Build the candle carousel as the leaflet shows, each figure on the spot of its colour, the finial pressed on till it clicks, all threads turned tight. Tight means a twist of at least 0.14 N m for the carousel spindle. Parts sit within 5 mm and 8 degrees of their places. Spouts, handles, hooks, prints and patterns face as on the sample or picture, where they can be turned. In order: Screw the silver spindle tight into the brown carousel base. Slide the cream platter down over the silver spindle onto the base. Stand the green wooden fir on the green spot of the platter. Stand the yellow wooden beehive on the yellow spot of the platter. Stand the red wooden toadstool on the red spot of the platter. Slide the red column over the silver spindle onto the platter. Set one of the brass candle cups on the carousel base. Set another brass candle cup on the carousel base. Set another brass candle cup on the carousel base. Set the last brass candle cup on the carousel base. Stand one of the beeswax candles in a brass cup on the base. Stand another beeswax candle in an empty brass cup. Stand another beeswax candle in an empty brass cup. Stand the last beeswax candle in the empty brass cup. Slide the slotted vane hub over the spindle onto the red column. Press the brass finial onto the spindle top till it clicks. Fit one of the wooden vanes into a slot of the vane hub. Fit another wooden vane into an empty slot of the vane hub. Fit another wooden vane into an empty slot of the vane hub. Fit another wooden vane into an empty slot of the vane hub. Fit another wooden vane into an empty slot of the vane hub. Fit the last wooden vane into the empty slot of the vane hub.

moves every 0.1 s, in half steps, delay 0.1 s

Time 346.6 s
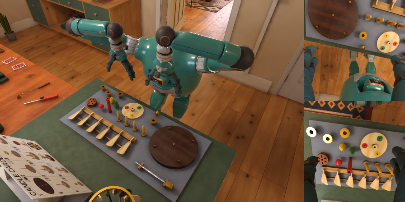C543 R459658468500600500590500457126t500425646i512574647m488574647e400615511 L513640417499600500410499543126t500575645i512426647m488426647e584602415

hold
R500496500 L500494500e498504494
R500484500e497504487 L501482502e493508485
R501468502498500501500e495502478 L500470503498500501500e489500484
R500456500e498488483 L498458501e488488486
R501446502e501476486 L501444502e488480492
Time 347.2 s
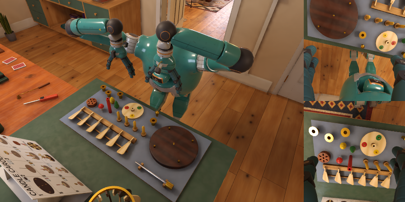C543 R459651468499600499590500456126t500425646i512574647m488574647e399613508 L513633417499600499410499543126t500575645i512426647m488426647e582602412

R501446502500500500500e504474489 L503444503e489474496
R501452502e505470496 L500452503e493470501
R500458500498500501500e504468502 L500458500498500501500e495470504
R500466500e504472502 L501466502e498472504
R501466502e504472502 L501466502e497472505
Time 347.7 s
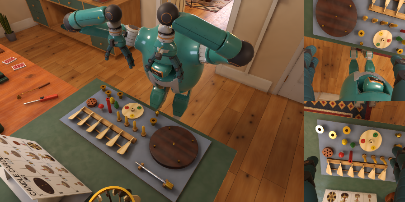C543 R459639468499600498590500456126t500425646i512574647m488574647e401605506 L514620418498600499410499543126t500575645i512426647m488426647e581594413

R501466502e504472505 L498466501e497470505
R500460500e507468508 L498462501e498464510
R500460500e508464512 L500460500e500462513
R500464500e509468511 L502464499e499468514
R500472497e509476511 L499474498502500499500e497474515
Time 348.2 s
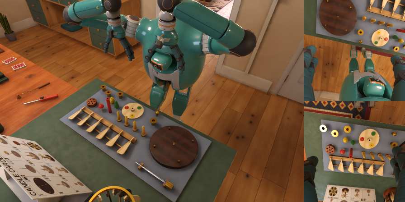C543 R459628468499600498590500456126t500425646i512574647m488574647e403596509 L514609418498600498410499543126t500575645i512426647m488426647e580585416

R499486496502500499500e508488509 L498490494e498484513
R498500494503500497500e503506500 L495504491503500497500e494504502
R499508496 L498510494
R499502498 L499504498
hold
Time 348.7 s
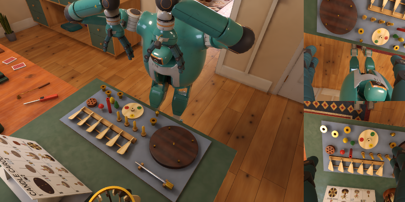C543 R459627467500600500590500456126t500425646i512574647m488574647e404596509 L513609417500600501410499543126t500575645i512426647m488426647e579584417

hold
E501501
E510510
E520520
E523523
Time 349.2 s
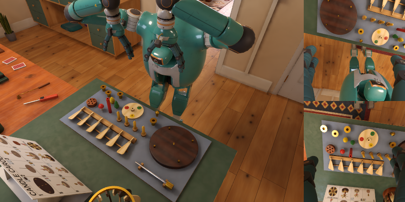C543 R459627467500600500590500456126t500425646i512574647m488574647e404596509 L513609417500600500410499543126t500575645i512426647m488426647e579584417

hold
hold
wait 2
L500498500
hold
hold
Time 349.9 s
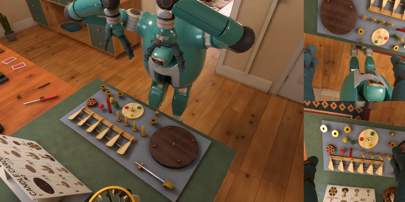C543 R459627468500600500590500456126t500425646i512574647m488574647e404596509 L513609417500600500410499543126t500575645i512426647m488426647e579584417

R500500500 B500501500
B501504498
B502510495
B503515492
B504520490
B505525488
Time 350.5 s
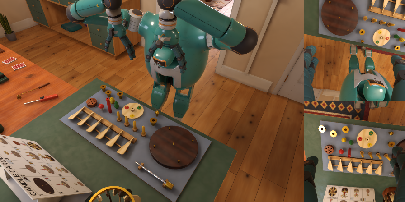C543 R462627465500600500589500454126t500425646i512574647m488574647e408596508 L516608414500600500411500545126t500575645i512426647m488426647e581584412

B506529486
B506531485
B507533484
B507535483
B507536482
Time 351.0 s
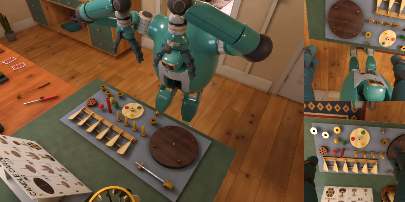C543 R473627459500600500586500449126t500425646i512574647m488574647e422596504 L523608404500600500413500550126t500575645i512426647m488426647e589584398

B507536482
B507534483
B507532484
B507530485
B506527487
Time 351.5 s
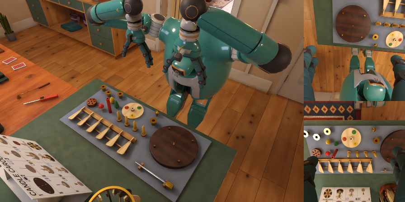C543 R484627451500600500583500444126t500425646i512574647m488574647e435596500 L530608393500600500417499555126t500575645i512426647m488426647e595584383

B504523489
B503519491
B503514493
B502509495
hold
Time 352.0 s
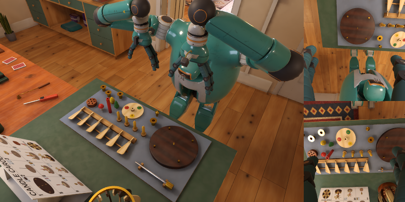C543 R489627447500600500581500441126t500425646i512574647m488574647e442596497 L534608388499600500418499558126t500575645i512426647m488426647e598584376

hold
hold
hold
hold
hold
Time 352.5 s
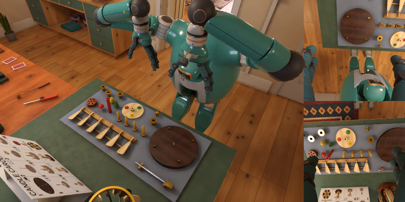C543 R489627447500600500581500441126t500425646i512574647m488574647e442596497 L534608387500600500419499558126t500575645i512426647m488426647e599584376

hold
hold
R504516490497488500500t500508500i500492500m500492500e500500500 L494518492500510500500t500492500i500508500m500509500e504502499
R511536477494476497500t500512500i500488500m500488500e499502501 L488540480500522500500t500488500i500512500m500512500e508504497
R517556463491464494500t500511500i500489500m500489500e499506499 L481562471500534500500t500489500i500511500m500511500e510504496
R519570455489454494500t500509499i500490499m500490499e497524489 L476576465500542500500t500491500i500511500m500511500e507506496
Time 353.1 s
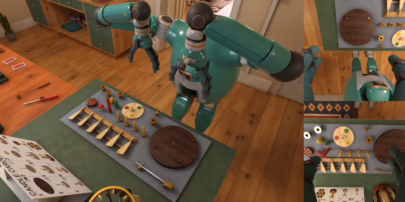C543 R491632443501600497587497452112t500434646i512564647m488564647e442596497 L532614385500600500426500567113t500566646i512436647m488436647e600584375

R522578452486450494500t500507500i500489500m500489500e496544479 L473584459500546500500t500493500i500511500m500511500e497522492
R524578450486448494500t500506500i500489500m500489500 L473586459500548500500t500494500i500511500m500511500
R522578449487448493500t500506500i500488500m500488500 L473588459501548501500t500494500i500511500m500511500
R522576449487448493500t500507500i500489500m500489500 L473584459500546503500t500494500i500511500m500511500
R522578452486448494500t500507500i500489500m500489500e503572475 L474584461499546501500t500493500i500511500m500511500
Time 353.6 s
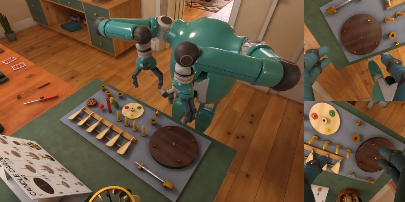C543 R497654429511599489599489499086t500445646i512548647m488548647e442611489 L525638374500600501461499592087t500555646i512451647m488452647e597595372

R522578452484448493500t500508500i500488500m500488500 L474584461499548501500t500492500i500511500m500511500
R521576450484450493500t500509500i500488500m500488500 L473584459500548500500t500491500i500512500m500512500
R522576449486448494500t500509500i500488500m500488500 L473584459500548500500t500491500i500512500m500512500
R523580447486448494500t500509500i500490500m500490500 L474586461499548501500t500491500i500512500m500512500
R522578449486450494500t500510500i500495500m500495500 L474584461499548501500t500491500i500513500m500513500
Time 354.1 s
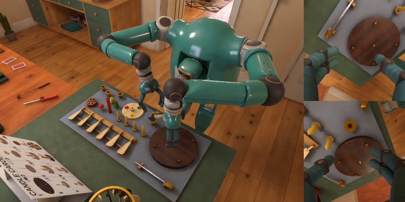C543 R504676416523596485587486548056t500457646i512531647m488531647e445630482 L518661362500600501506499600057t500543646i512468647m488469647e590609371

R519572452486452494500t500512500i500496500m500496500 L473584459499546501500t500489500i500507500m500507500
R518566456487456496500t500512500 L473586462499546501500t500488499i500506499m500506499
R515550467490466496500t500509498i500491498m500491498 L474580464500544500500t500487499i500504499m500504499
R510532479493478499500t500503500i500499500m500499500 L477572466500542500500t500493500i500502500m500502500
R504516490496488499500t500501500 L483556475499532501500t500491498i500509498m500509498
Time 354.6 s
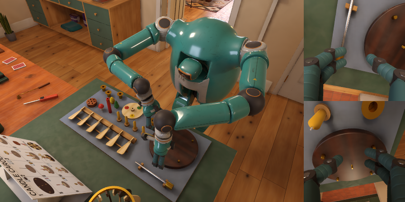C543 R509693405534593487561489579033t500473645i512523646m488523646e451641476 L510684352501600501547499588030t500526645i512479646m488480646e579621374

L489538483499522501500t500497500i500501500m500501500
L493516490t500491497i500506498m500506498
Lt500480492i500514495m500514495
L500500500t500498500i500501500m500501500
Lt500506503i500494502m500493502
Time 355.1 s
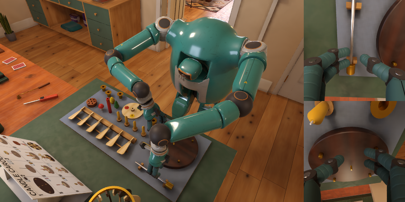C543 R509694404534593487558490581035t500473646i512525647m488525647e451641476 L508691348500600500559500581003t500510641i512490643m488491643e577624376

hold
Lm500494502
hold
hold
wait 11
L501514493501502501500
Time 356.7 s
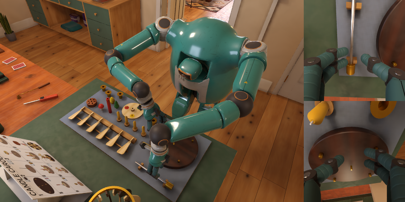C543 R509694404534593487558490581035t500473646i512525647m488525647e451641476 L508691348500600500558500581022t500520645i512482646m488481647e577624376

L501528487501504501500
L501538490
L500538494
L500536497
L500532500t500496500i500503500m500505500
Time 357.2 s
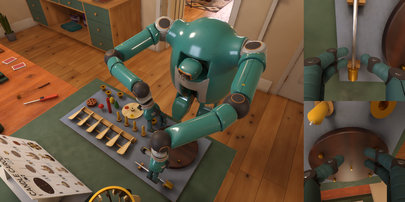C543 R509694404534593487558490581035t500473646i512525647m488525647e451641476 L509700346500600501560500580022t500520645i512482646m488481647e575629377

L500524500i500504500
L501516499t500496500m500506500
L500508500t500496500i500504500m500506499
Lt500496500i500504500m500506499
L500500500t500496500i500504500m500505500
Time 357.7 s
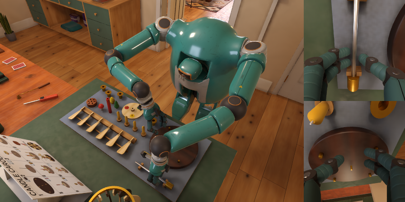C543 R509694404534593487558490581035t500473646i512525647m488525647e451641476 L509704346500600501560500580011t500515645i512486646m488488647e574632378

Lt500496500i500504500m500502500
Lt500496500i500504500m500499500
Lt500501500i500504500
Lt500496498i500502499m500504498
Lt500488494i500508496m500511496
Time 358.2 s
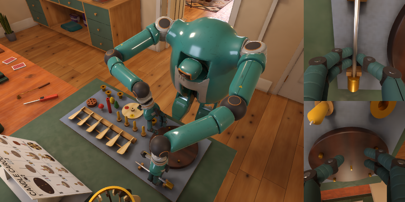C543 R509694404534593487558490581035t500473646i512525647m488525647e451641476 L509704346500600500560500580006t500513646i512490647m488489646e574631378

R499502499 Lt500480490i500513493m500516493
R496512496 L500492500t500480490i500515493m500516493
R491522494 L501478501
R490528496500500503500 L501456504501498504500
R491526497 L504440507504496510500
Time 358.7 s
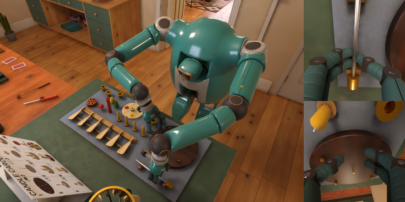C543 R507697403534593487558490581035t500473646i512525647m488525647e452642476 L509701346499600501560500580002t500510645i512491646m488491646e575631377

R496520499 L513448521513492521500
R497516500 L523462537522488535500
R500514500 L529470542526486542500
R500510500 L530470544525484544500
R500506500 L527474546526484545500e617518489
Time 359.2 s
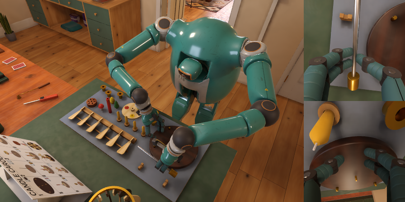C543 R507702403533593487558491581034t500474645i512525647m488525647e452645476 L514688356467593515549503587002t500510645i512491646m488491646e604629368

L526476545527484544500
L527476544526484545500
L527480544523484545500
L526484545520484545500
L525490544519486546500
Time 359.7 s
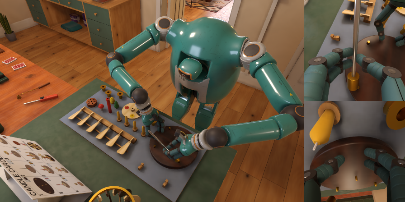C543 R507702403533593486558491581034t500474645i512525647m488525647e452645476 L520682369429566525535502594002t500510645i512491646m488491646e633637371

L525494544515486548500
L525494544513484547500
Rt500498501 L523494545513484547500
L522496544512486548500
R499506501 L522498544512486545500e544632604
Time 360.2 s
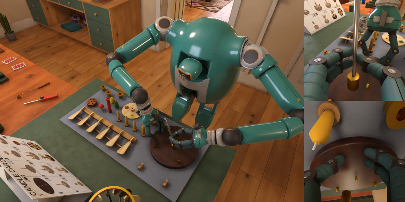C543 R507702403533593486558491581034t500474645i512525647m488525647e452645476 L526680380407530520522502598002t500510645i512491646m488491646e650650381

L520500539510486541500e525640626
L516504527509488531500e505612614
Rt500497501 L510510515506492520500e495576585
L504508507502496510500e493538544
Lm500517492e497512514
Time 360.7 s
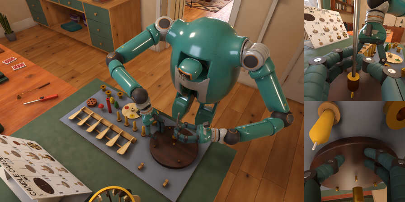C543 R507702402533593486558491581034t500474645i512525647m488525647e452645476 L530681388401500511511500599002t500510645i512491646m488491646e656682411

hold
hold
Rt500497501
hold
L499506499
L499516499496500496500
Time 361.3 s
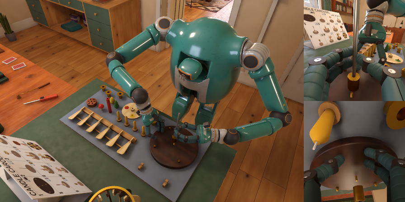C543 R507702402533593486558491581034t500474645i512525647m488525647e452645476 L530681388401500511511500599002t500510645i512491646m488491646e656682411

Rt500497501 L500518500e497504503
Le497506506
Rt500496501
L499498499499500499500
hold
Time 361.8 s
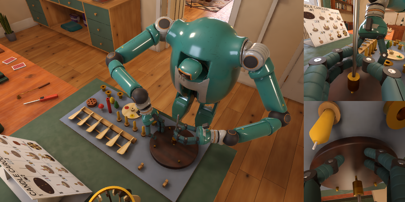C543 R507702402533593486558491581034t500473645i512525647m488525647e452645476 L530683388401502511511502599002t500510645i512491646m488491646e655683412

hold
Rt500497501 L500508500e493510513
L499516499e489518520
L499518499e489518520
L500516500e490516518
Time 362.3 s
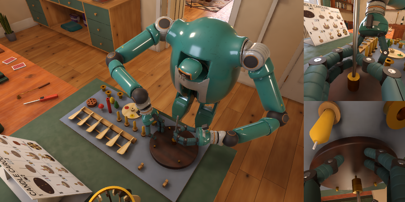C543 R507702402533593486558492581035t500473646i512525647m488525647e452645476 L530686388401503511511502599002t500510645i512491646m488491646e654686415

L500510500
hold
Rt500498501
hold
Lt500486493i500511495m500513494
Lt500495498i500504498m500505498
Lt500501500i500499500m500499500e494508509
L497502500t500502500i500498500m500498500
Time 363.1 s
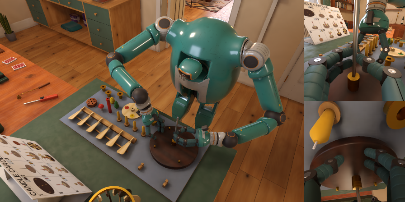C543 R507702402533593486558492581035t500473646i512525647m488525647e452645476 L530687388401503511511503599004t500511645i512490646m488490646e653687417

L497502500t500503500i500497500m500497500
Lt500504500i500496500m500496500
Lt500509500i500491500m500490500
hold
Rt500498500 Lm500494500
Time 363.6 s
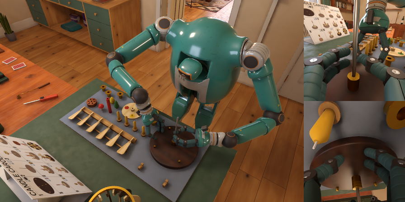C543 R507702402533593486558492581035t500473646i512525647m488525647e452645476 L530688388401503511511502599021t500520645i512482646m488482646e652688417

hold
hold
hold
Le494506509
L500498500
Rt500499501 L500496500
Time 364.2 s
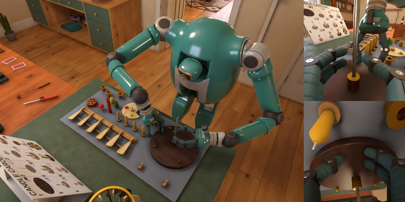C543 R507702402533593486558491581035t500473645i512525647m488525647e452645476 L530687388401503511511502599025t500522645i512480646m488479646e652689418

L500480500499500499500
L500460500499500493500
L499450499498500482500
L500446500498500470500
L501452501497502466500e520386397
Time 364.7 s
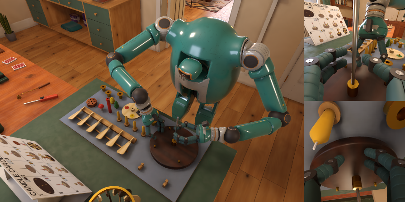C543 R507702402533593486558492581034t500474645i512525647m488525647e452645476 L529680388401510511511503599025t500522645i512480646m488479646e656680408

Rt500498501 L499460501495502462500e496414424
L496470501497498458500
L497474500497496455500
L497478500498492453500
L496478501498486453500
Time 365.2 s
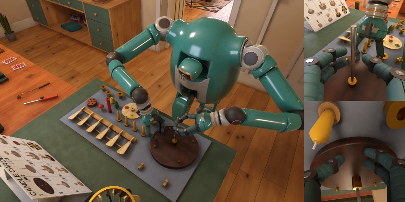C543 R507702402533593486558492581034t500474646i512525647m488525647e452645476 L529670388413549509511502599025t500522645i512479646m488479646e651654384

Rt500497501 L494480503500480455500
L493482504502472455500
L493482501504466456500
L493482501505464458500
Rt500497500 L493482501508462457500
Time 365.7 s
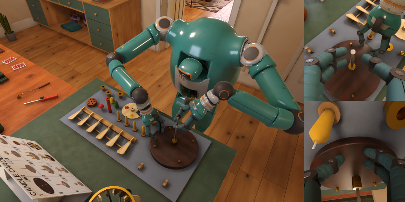C543 R507702402533593486558492581034t500474646i512525647m488525647e452645476 L529665389437577494490500600025t500522645i512479646m488479646e632646373

L493484501512460456500
L494484500515460456500e402436486
L493482499519458457500e421414490
Rt500497501 L493482496521454459500e435404495
L493482496524448462500e446410503
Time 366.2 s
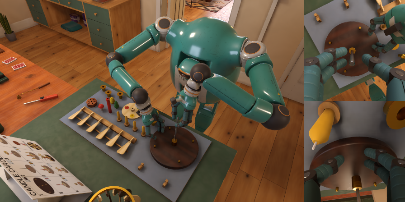C543 R507702402533593486558491581035t500473645i512525647m488525647e452645476 L528661388481598490450499586025t500522645i512479646m488479646e602624368

L494486494524440470500e463418506
L496490493514426486500e487436504
L501496493504416496500e501468501
L503498494500416500500
L501502496500426500500
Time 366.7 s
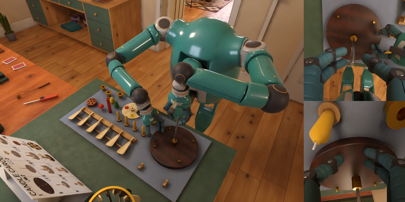C543 R507702402533593486558491581035t500473645i512525647m488525647e452645476 L528658387500600500407500536025t500522645i512479646m488479646e598610369

Rt500498501 L500502497500444500500
L499500499499464501500
L500500500499484501500
L500500500
hold
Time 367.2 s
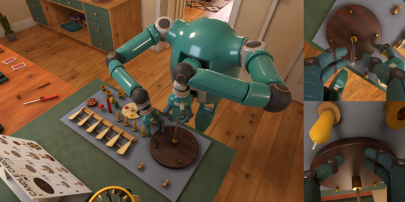C543 R507702402533593486558491581035t500473645i512525647m488525647e452645476 L528658387500600500400500499025t500522645i512479646m488479646e598610368

hold
Rt500498501 L501500496500476500500t500499500m500501500
L503498494500450500500t500495499i500503499m500504499
L504498496500422500500t500498500i500502500m500503500
L504500499500400500500t500496499i500503499m500504499
Rt500498501 L506500500500390500500t500489496i500509498m500509497
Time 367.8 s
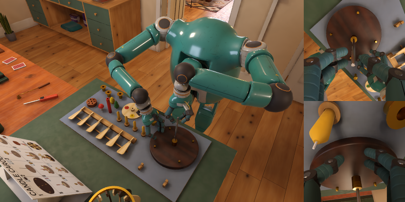C543 R507702402533593486558492581035t500473646i512525647m488525647e452645476 L528658386500600500410500456020t500519645i512481646m488482646e600609368

L504500501500388500500t500499500i500500501m500501500
L504500504500386500500t500494498i500505499m500505499
L503500506500388500500t500506503i500497502m500496502
L501500504500388500500t500504502e503484503
L501500504500388500500
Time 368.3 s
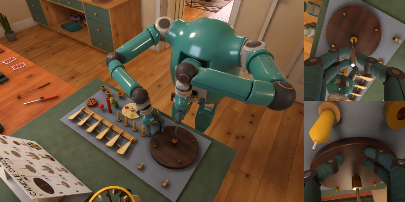C543 R507702402533593486558492581034t500473646i512525647m488525647e452645476 L530658387500600500495500400012t500515644i512485646m488486646e601606369

L500500506500388500500
L497502506500392500500
L496500504500412500500
L497500503500436500500
Rt500498500 L499500501500466500500
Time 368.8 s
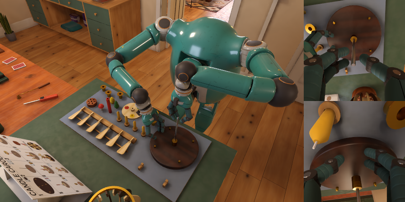C543 R507702402533593486558492581034t500473646i512525647m488525647e452645476 L529658388500600500577500437017t500518645i512483647m488483646e600604369

L500500500500488500500
hold
hold
Lt500497500i500505500m500504500
L500502500t500496500m500505500
Lt500496500i500506500
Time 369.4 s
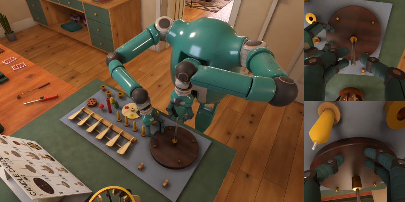C543 R507702402533593486558491581034t500473645i512525647m488525647e452645476 L530658389500600500584500445014t500516645i512485647m488485647e601604369

Rt500498501 L500500500t500496500i500506499m500505500
Lt500496500i500506499m500505500
L500500500t500496500i500505500m500505500
Lt500496500i500504500m500500499
Lt500496500i500504500m500499499
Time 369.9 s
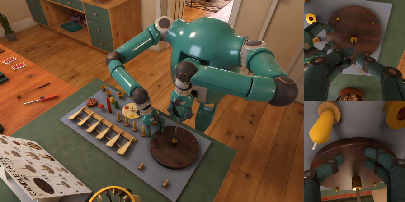C543 R507702402533593486558491581034t500474645i512525647m488525647e452645476 L530658389500600500583500445002t500510645i512493647m488489647e601604369

Lt500496500
Lt500497499i500502499m500505499
Lt500491495i500507496m500512496
L499502501t500485491i500512493m500517493
L500502500500504500500
Rt500497501 L500502497500522500500
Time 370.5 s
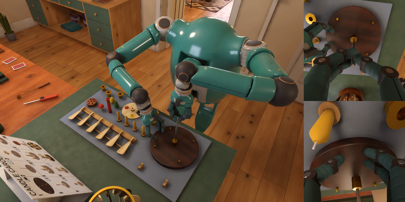C543 R507702402533593486558491581034t500474645i512525647m488525647e452645476 L530658389500600500583500445000t500506644i512499644m488490646e601604369

L500500497500548500500i500509496m500516493
L501500496501576499500t500486492
L500502494501598499500
L500500494500608500500t500491496i500505498m500511496
L499500493500610500500t500494497i500502499m500508497
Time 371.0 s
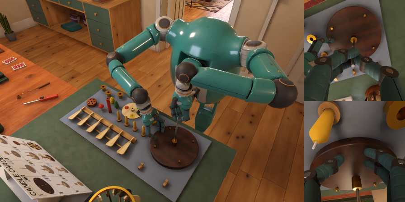C543 R507702402533593486558491581034t500473645i512525647m488525647e452645476 L530658388500600500533500406000t500506644i512500644m488491646e601606369

L496502493500610500500
L496502493500610500500t500494497i500502499e497504500
L494502494500610500500t500492497i500503499m500509497e497502500
L493502496500610500500t500490496i500505498m500511496
L493502499500610500500t500494497i500503499m500509497
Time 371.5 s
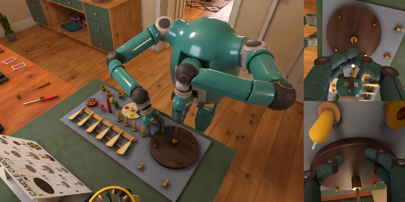C543 R507702402533593486558492581035t500473646i512525647m488525647e452645476 L529658386500600500435500424000t500506644i512499645m488490647e600608368

L493502499500610500500t500492496i500504498m500511496
L492502500500610500500t500490495i500506497m500512495
L493502501500610500500t500488494i500507496m500514494
L492502503500610500500t500486492i500509495m500515493
L493502504500610500500t500484491i500510495m500517492
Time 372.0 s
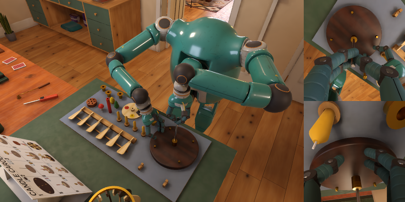C543 R507702402533593486558492581035t500473646i512525647m488525647e452645476 L528658386500600500402500517000t500506644i512500644m488491647e598611369

L494500506500610500500t500484491i500510495
L496500507500610500500t500484491m500518492
L496500507500610500500
L499500507501610501500
L499500507501610501500
